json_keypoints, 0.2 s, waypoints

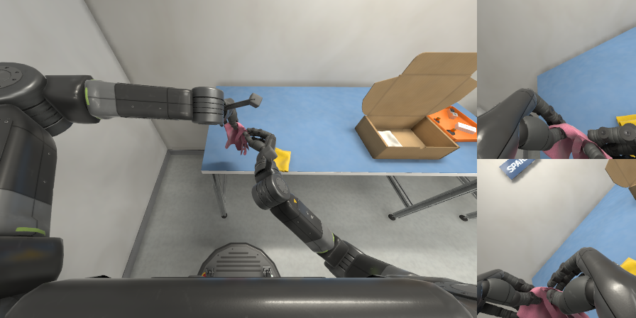R 465 -34 1007, 76 63 -16, 64 -77 0, 0, tips 15 38 124, 21 53 126, 4 53 125, -12 47 122, -28 49 109. L 509 14 1005, 16 -22 -96, -99 -5 -15, 0, tips 17 -40 125, 23 -53 127, 8 -51 126, -12 -47 122, -28 -48 109. Base. Head 0 52. Camera 84 0 1382, 59 0 -81, 0 -100 0
{"right": {"points": [374.0, -109.8, 1025.7, 458.7, -26.3, 1007.0, 471.7, -41.9, 1007.1], "thumb": [15.1, 37.7, 124.5], "index": [21.1, 52.6, 125.6], "middle": [3.7, 53.3, 125.2], "ring": [-12.4, 47.3, 122.0], "little": [-27.9, 49.0, 109.4]}, "left": {"points": [489.6, 40.2, 1120.3, 499.0, 13.7, 1003.2, 518.7, 14.7, 1006.2], "thumb": [16.8, -40.4, 125.2], "index": [22.6, -53.3, 126.6], "middle": [8.2, -51.4, 126.0], "ring": [-12.5, -46.8, 122.1], "little": [-27.9, -48.4, 109.2]}, "base": [0.0, 0.0, 0.000], "head": [-0.001, 0.901]}

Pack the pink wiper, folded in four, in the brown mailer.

{"right": {"points": [371.8, -113.6, 1024.8, 456.6, -30.2, 1006.1, 469.4, -45.5, 1006.2], "thumb": [15.1, 38.7, 124.5], "index": [20.8, 51.9, 125.5], "middle": [3.7, 54.3, 125.2], "ring": [-12.3, 47.9, 121.9], "little": [-27.9, 49.6, 108.7]}, "left": {"points": [489.9, 40.3, 1120.2, 499.2, 13.8, 1003.1, 519.0, 14.8, 1006.1], "thumb": [20.9, -84.3, 97.9], "index": [17.9, -24.9, 112.4], "middle": [4.6, -37.5, 118.5], "ring": [-12.5, -46.7, 122.0], "little": [-27.7, -49.2, 109.2]}}
